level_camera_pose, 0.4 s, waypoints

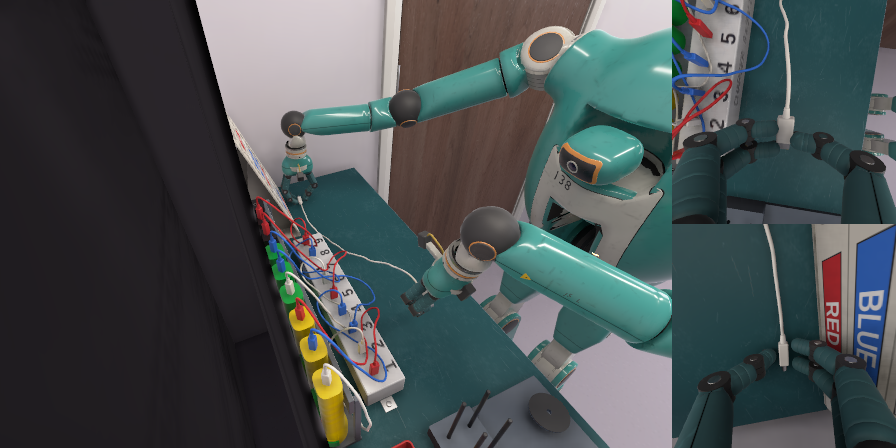R -138 615 860, -5 100 -2, -96 -5 -26, 17, tips 0 -18 145, 12 16 147, -12 16 147. L 147 530 393, -18 95 26, 88 4 48, 10, tips 0 15 129, 12 -13 131, -12 -11 130. Base. Camera 633, -3 65 76, 100 4 0
R465654465495600498404495474017t500500500i500500500m500500500 L537632348482595526588504548010t500500500i500500500m500500500 B500500500

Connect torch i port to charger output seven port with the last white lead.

R465655465495600498404495474007t500504500i500495500m500494499 L537632348482595526588504548000t500491495i500509495m500506497
